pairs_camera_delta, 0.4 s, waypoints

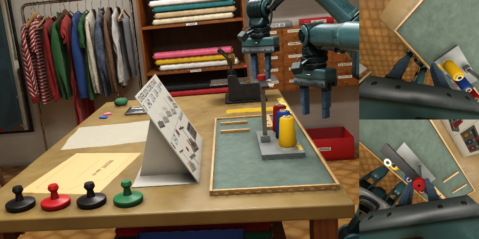R 266 -144 1421, 9 97 24, -82 -6 57, 31. L 371 -21 1198, 10 97 23, -50 -15 85, 60. Base. Camera 476, -10 -97 -24

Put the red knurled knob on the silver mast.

R: position x=+0 y=-1 z=+0 rotation rx=-0.6 ry=-10.9 rz=-2.7 grip=+11 | L: position x=+0 y=+0 z=+1 rotation rx=-0.1 ry=+0.0 rz=+0.0 | base forward=+0 left=+0 turn_left=+0.0
